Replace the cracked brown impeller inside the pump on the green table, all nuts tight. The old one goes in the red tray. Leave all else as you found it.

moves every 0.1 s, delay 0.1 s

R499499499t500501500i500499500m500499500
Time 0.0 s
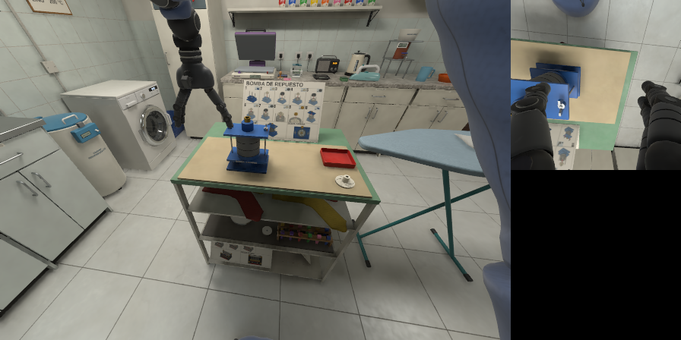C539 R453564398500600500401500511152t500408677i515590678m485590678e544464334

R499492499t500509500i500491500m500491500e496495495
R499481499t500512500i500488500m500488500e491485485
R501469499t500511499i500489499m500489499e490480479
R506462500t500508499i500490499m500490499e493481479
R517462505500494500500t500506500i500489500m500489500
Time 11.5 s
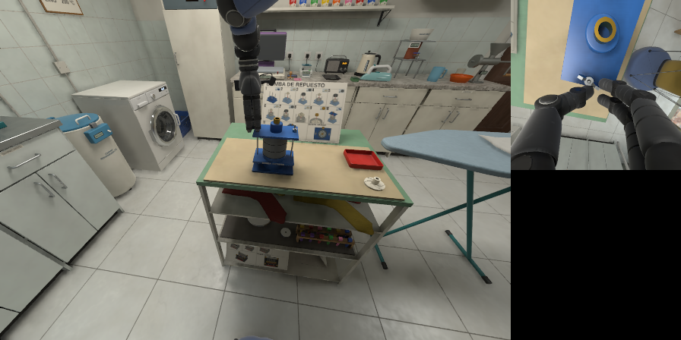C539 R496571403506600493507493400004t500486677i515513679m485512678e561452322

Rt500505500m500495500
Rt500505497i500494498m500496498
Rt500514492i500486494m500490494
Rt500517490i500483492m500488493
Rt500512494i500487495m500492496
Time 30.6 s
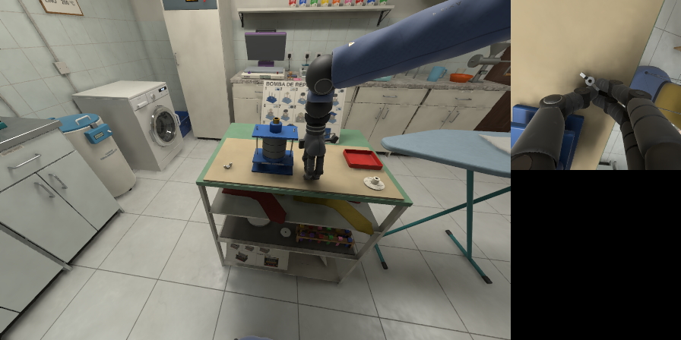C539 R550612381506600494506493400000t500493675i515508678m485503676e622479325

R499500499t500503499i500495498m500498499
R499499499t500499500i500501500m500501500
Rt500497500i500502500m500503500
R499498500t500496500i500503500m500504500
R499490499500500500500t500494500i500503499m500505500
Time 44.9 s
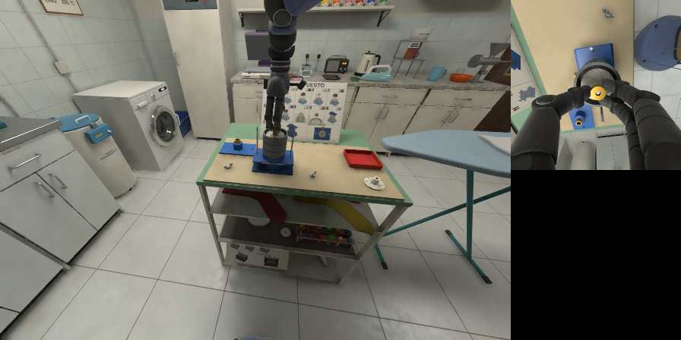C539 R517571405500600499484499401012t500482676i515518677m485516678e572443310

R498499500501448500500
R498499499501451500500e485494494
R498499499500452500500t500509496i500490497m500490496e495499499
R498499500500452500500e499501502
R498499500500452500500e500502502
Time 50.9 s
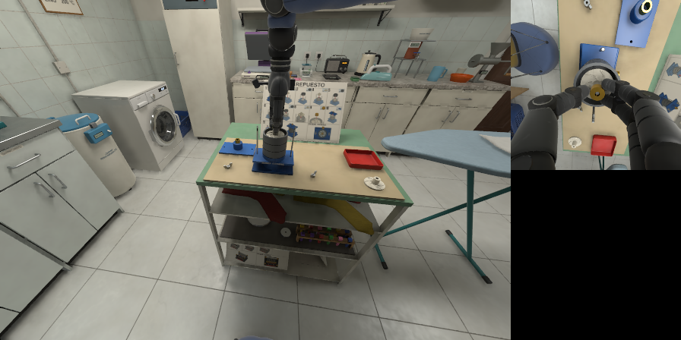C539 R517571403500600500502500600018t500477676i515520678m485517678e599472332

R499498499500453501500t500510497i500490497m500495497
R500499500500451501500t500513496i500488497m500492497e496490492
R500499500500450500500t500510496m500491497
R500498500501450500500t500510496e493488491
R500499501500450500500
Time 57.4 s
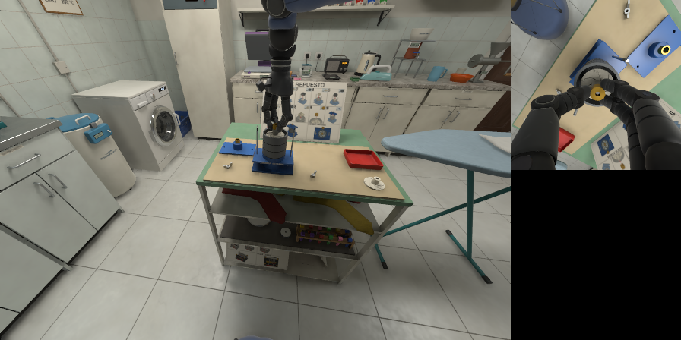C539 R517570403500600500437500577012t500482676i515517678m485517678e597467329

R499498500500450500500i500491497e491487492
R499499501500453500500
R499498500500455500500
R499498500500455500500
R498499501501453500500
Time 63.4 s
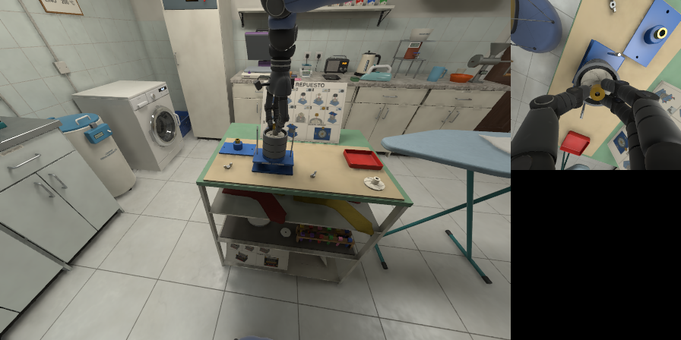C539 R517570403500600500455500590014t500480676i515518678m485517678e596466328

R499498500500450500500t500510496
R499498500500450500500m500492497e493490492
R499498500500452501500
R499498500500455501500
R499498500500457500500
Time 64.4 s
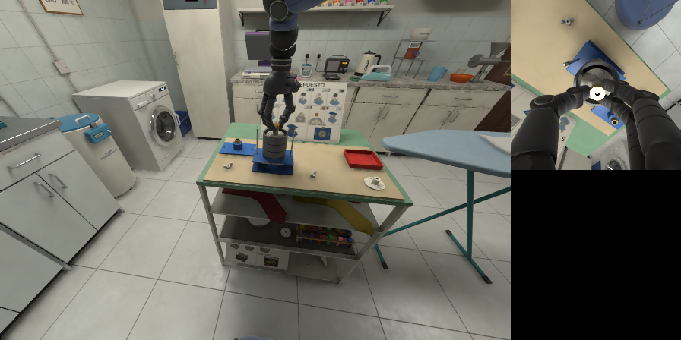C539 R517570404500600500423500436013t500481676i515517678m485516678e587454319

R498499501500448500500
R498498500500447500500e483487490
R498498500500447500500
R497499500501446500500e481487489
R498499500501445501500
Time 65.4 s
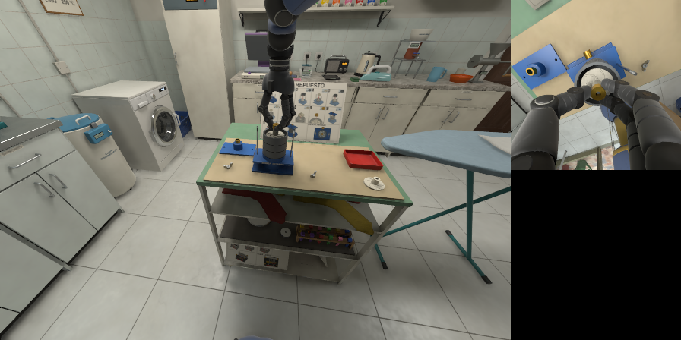C539 R516570404500600499589500455012t500482675i515518678m485517678e566440306

R498499499500451500500e498500500
R499499500500452501500e502501501
R499498500500452501500e502501501
R499498500500452500500e502502502
R499499500500452500500e502502502
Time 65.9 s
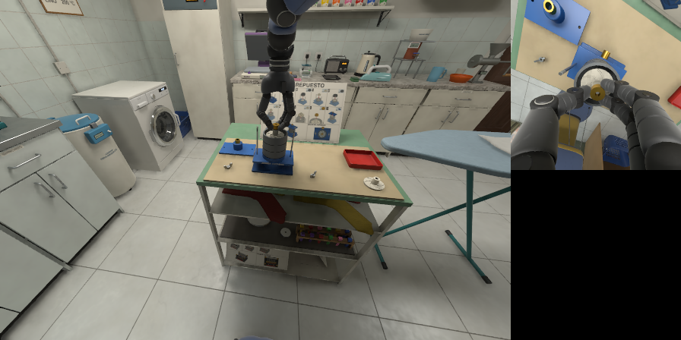C539 R516570404500600499587500550012t500481675i515517677m485516678e565439305

R498498500500455500500e502501502
R498497500500472500500e504502504
R498497500500490500500e507504505
R498496500e509505506
R497494500e509504506
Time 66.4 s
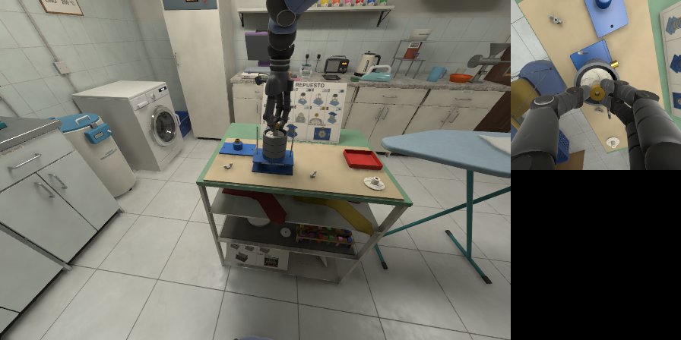C539 R517570403500600499557500582012t500481676i515517677m485516678e567440306

R497492500e508503505
R498490500e508503503
R498487500e507503502
R499487499e506502501
R498491498e503502502
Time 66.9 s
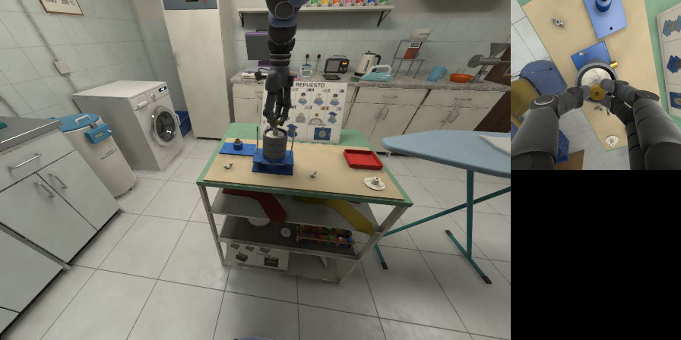C539 R517565404500600500557500582012t500481676i515517677m485516677e571441306

Re501502502
hold
hold
R495494503500518500500e516514518
R489489507500536500500e523525531
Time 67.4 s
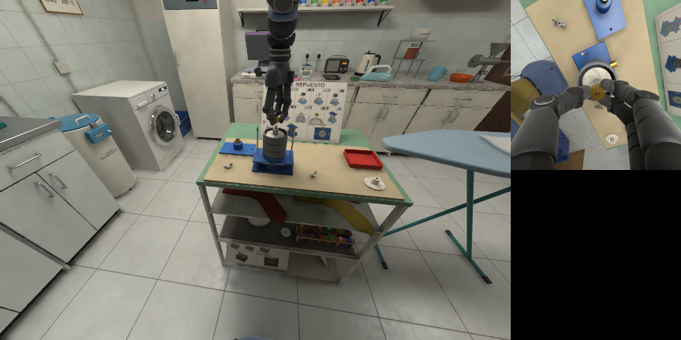C539 R516564404500600500560500580012t500481676i515517677m485516677e574442308

R481493515500544500500e509527535
R473500519500545499500e489524534
R467504521500545499500e480524533
R467505521500546500500e479525533
R466507524500546500500
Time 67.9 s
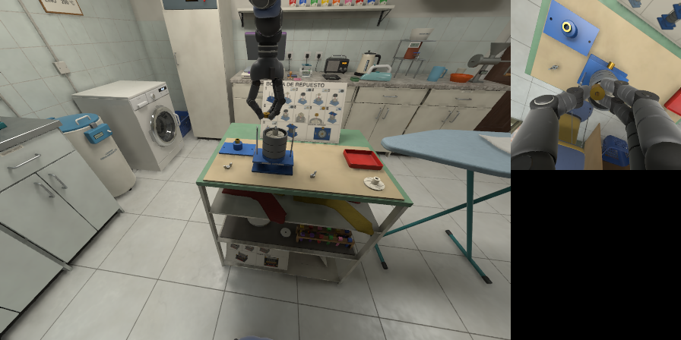C539 R503563414500600499600500503012t500481676i515517677m485516677e571455325

R464510527500545500500
R460514529500545499500
R459517529501545499500e457533530
R461524527501545499500e462537530
R468532522501545500500e473542531
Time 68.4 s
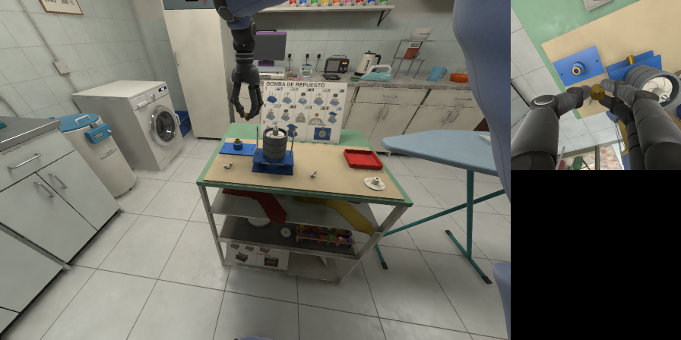C539 R485571428500600499575499433012t500481676i515517677m485516677e551472341

R480539515501545500500
R489541508501545499500
R496536503501545499500
R498531500501542500500
R500524499501526500500e507518511
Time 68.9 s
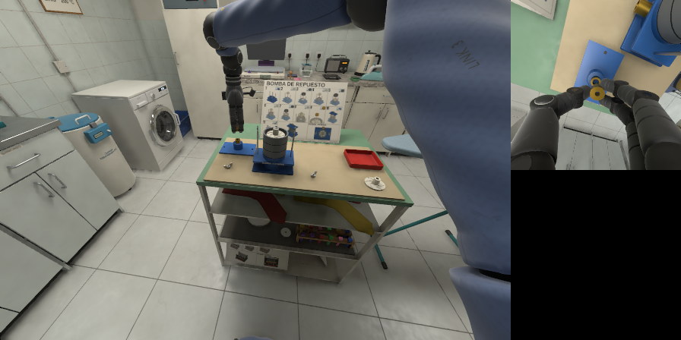C539 R477591435500600500501500400012t500481676i515517677m485516677e552492354

R500520498e498504503
R498512498e495499499
R498508499500500500500e496500499
Re497501500
hold
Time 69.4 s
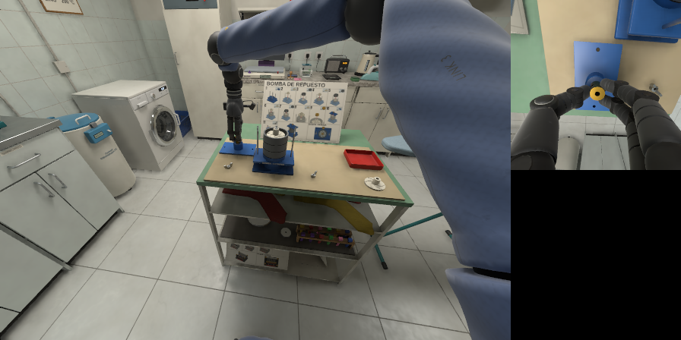C539 R477599435500600500485500401012t500481675i515517677m485516677e551492354

R500500499
hold
Rt500507497i500494497m500495498
R499499499t500502499i500498499m500498499
R499498499t500499500i500501500m500501500
Rt500498500i500502500m500502500
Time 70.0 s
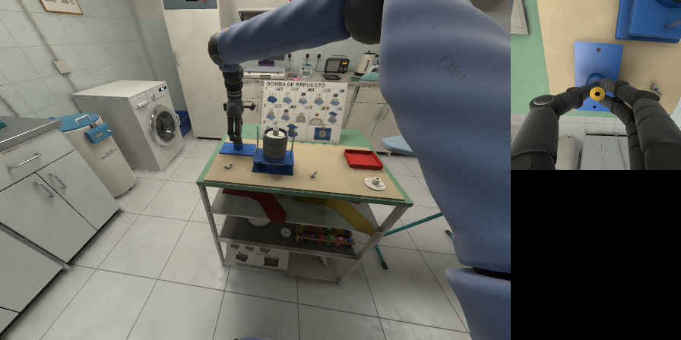C539 R477599435500600500486500401014t500480676i515518677m485517678e551492354

R499497499t500497500i500503500m500503500
R499490499t500498500
R499481499
R499474498i500501500m500503500
R499471498t500496500i500505500m500506500e491484490
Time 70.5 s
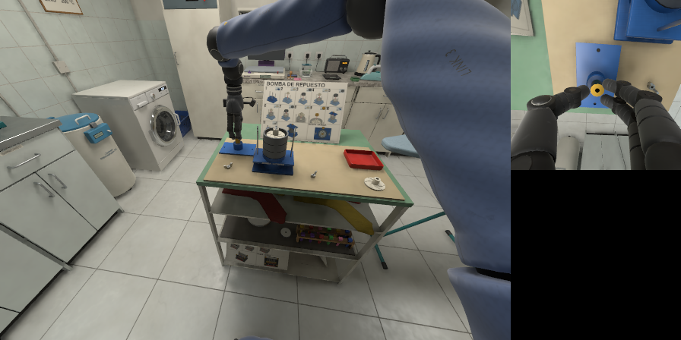C539 R477593434500600500485500401020t500478676i515520677m485520678e551488352

R500471498t500487501i500514501m500515501e490482488
R501471497t500479501i500521501m500521501
R504472496t500475500i500526500m500526500
R507473494t500473500i500527500m500527500e500483488
R510474491t500477500i500524500m500524500e503478484
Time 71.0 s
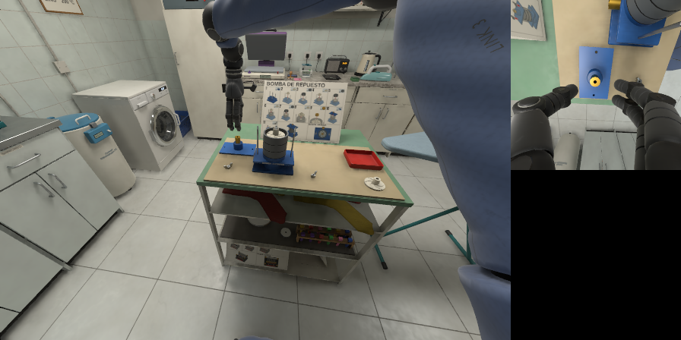C539 R480577433500600500486500401086t500444677i515554678m485554679e549478345

R513476488e507480486
R515479487e513486489
R517482486e517489491
R518485485e520490491
R519486484e521490491
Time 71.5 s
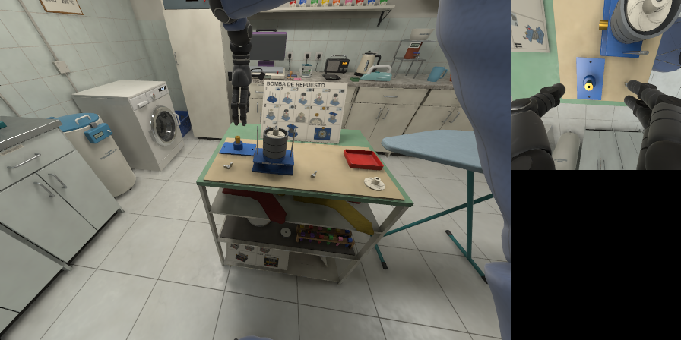C539 R488568426500600500486500401107t500435677i515564678m485564679e558468338

R520488483e522491491
R520488483e522492491
R520489483e521492490
R520490484
R518491485
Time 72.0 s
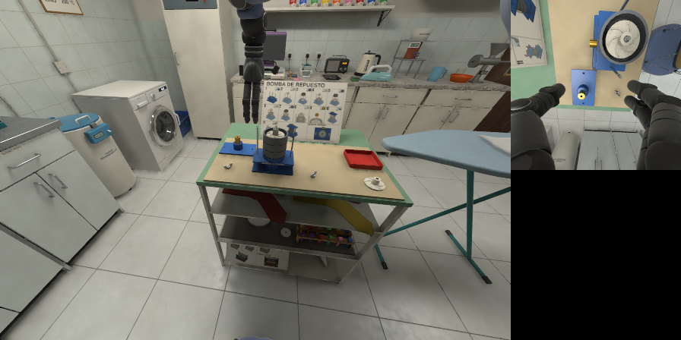C539 R499562418500600500486500401107t500434677i515564678m485564679e571462332

R517491486
R516492486
R516493486
R516494486
R516496486500500500500
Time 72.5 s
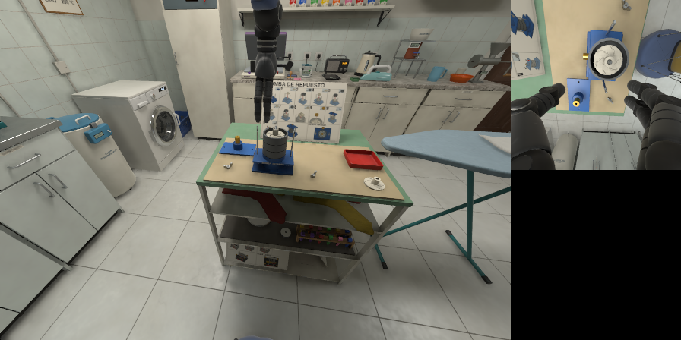C539 R508559411500600500485500401107t500434677i515564678m485564679e582459327

R516500486
R515504487
R512509489
R509513491
R506517494e510507503
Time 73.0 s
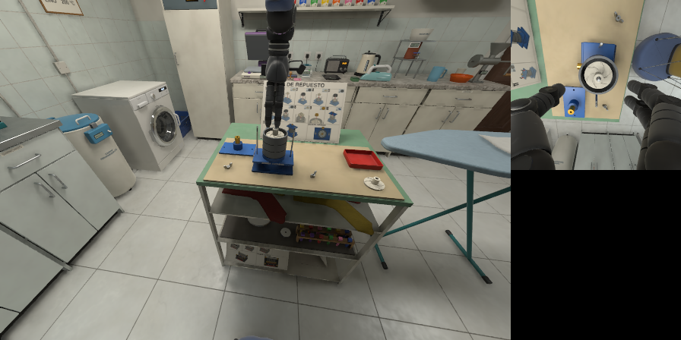C539 R515563405499600500485500401107t500434677i515564678m485564679e592460324

R504519496
R501515497
R499509498
hold
R499499499
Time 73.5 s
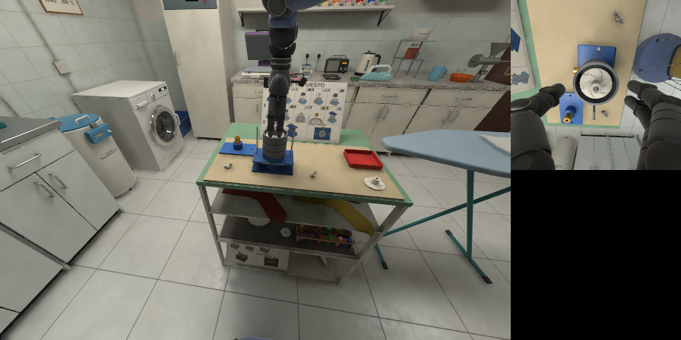C539 R517570404499600500485500401107t500434677i515564678m485564679e594463326

hold
hold
R499504499
R499509499
R499513499500500499500
R499514499
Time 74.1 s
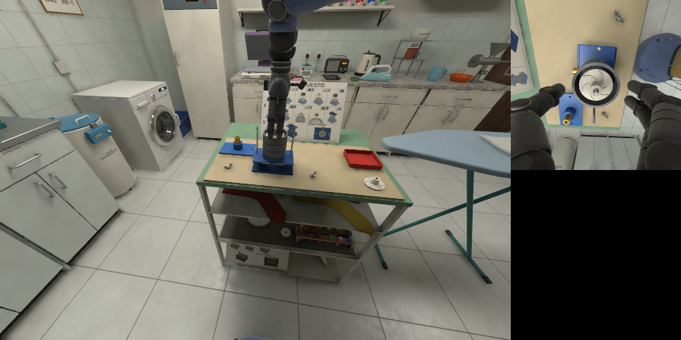C539 R517574404500600500485500401107t500434677i515564678m485564679e595465327

R498514499
R499513499t500506500i500497500m500497500
R499509499i500496500
R499506499i500496500m500497500
Ri500496500m500496500
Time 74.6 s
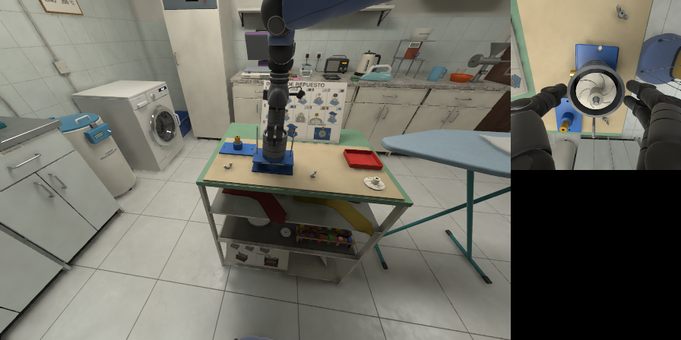C539 R517580404500600500485500401099t500440677i515561678m485562679e596468330

Ri500496500
Rt500501500i500496500m500496500
Rt500502500i500495500m500496500
R499499499t500503500i500495500m500496500
Rt500503500i500495500m500496500
Rt500498500i500500499m500496500
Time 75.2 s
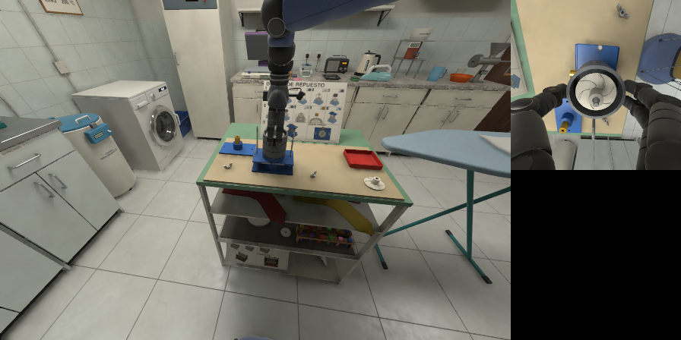C539 R517580404500600500485500401091t500441677i515555678m485556679e596468330

Ri500501500m500496500
Rt500503500i500498500m500499500
Rt500510500i500493500m500495499
R499498499t500516499i500488499m500490499
R499491499t500516499i500488499m500488499
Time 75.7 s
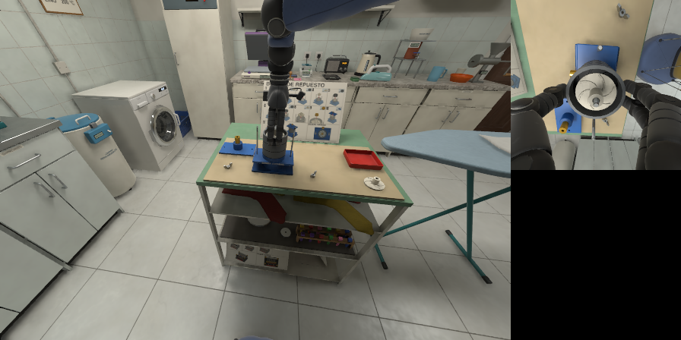C539 R517580404500600500485500401088t500442677i515554678m485553678e596468330

R499483499t500517499i500486499m500487499
R498473499m500486499e495488491
R498467498e493485489
R499464498e493485488
R500466499e493487489
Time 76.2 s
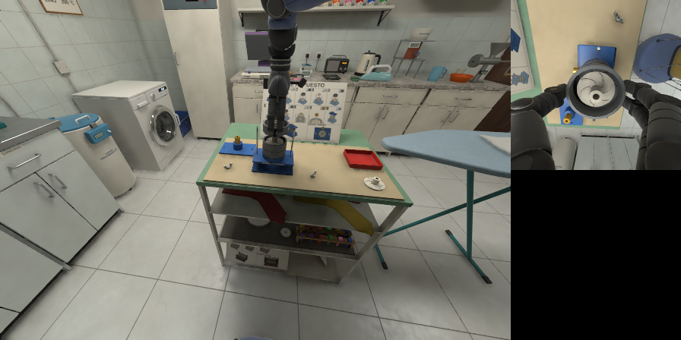C539 R517567404500600500485500401087t500443677i515553678m485553678e594461325

R504468501e494488489
R510472502e498490490
R519483505e505495492
R528496507e512501496
R536507509e518506499
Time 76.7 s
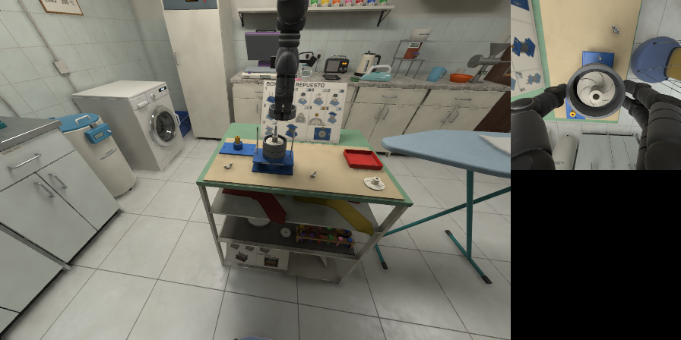C539 R525556406500600500486500401087t500443677i515553678m485553678e595457320

R540512511e521509500
R544516512e523511500
R547519512e525513501
R545526512e525517503
R539534510e524520507
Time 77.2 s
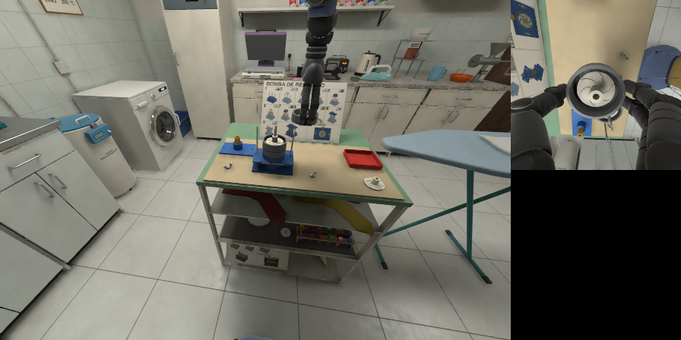C539 R549567413500600500486500401087t500443677i515553678m485553678e608463319

R527542507e521523511
R516547504e518525514
R507548502e514526515
R501544500e511524514
R499539499e509523514
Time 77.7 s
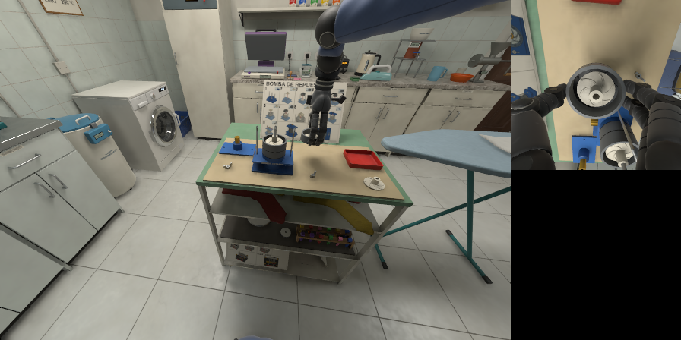C539 R557591415500600499485499401087t500443677i515553678m485553678e616475325

R499535498e512528515
R500529499e515531515
R499525499
R499519499
R498513499
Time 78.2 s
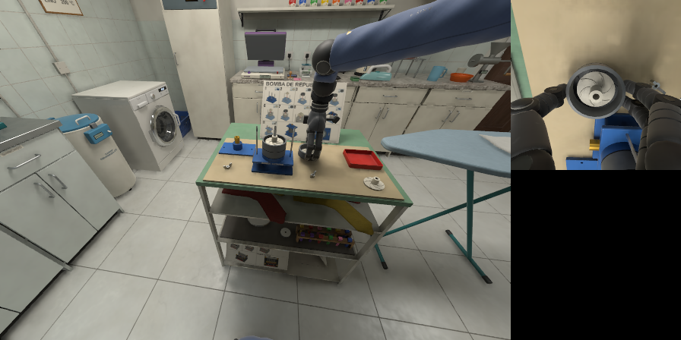C539 R557608415500600500485500401087t500443677i515553678m485553678e620486331

R499508499
R499506499
R499503499
hold
hold
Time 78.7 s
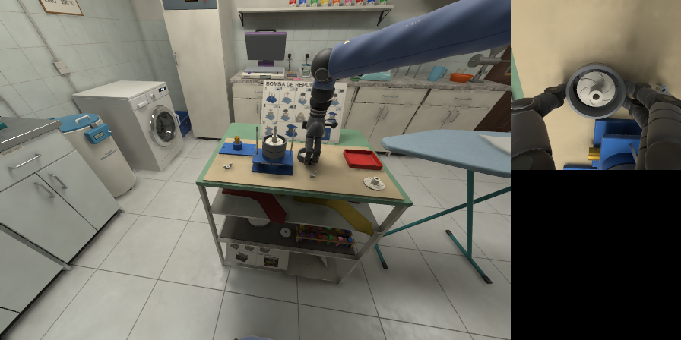C539 R557611415500600500485500401089t500442677i515554678m485554678e621488333

Rt500508500i500493500m500493500
R499499500t500500501i500500501m500500501
Rt500499500i500502500m500502500
R499498499t500498500i500502500m500502500
R499492499t500496500i500503500m500503500
R499484499t500493500i500508500m500508500
R499474499i500507500
R498466498t500499500i500504500m500504500
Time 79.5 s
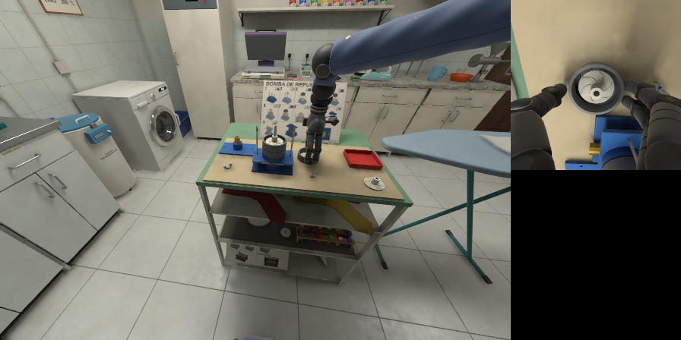C539 R557603415500600500485500401104t500435677i515562678m485562679e621486331

R493457497t500499500i500503500m500503500e491480491
R486451496e486476490
R474453493e481478494
R464461490e478482498
R457471488e476486502
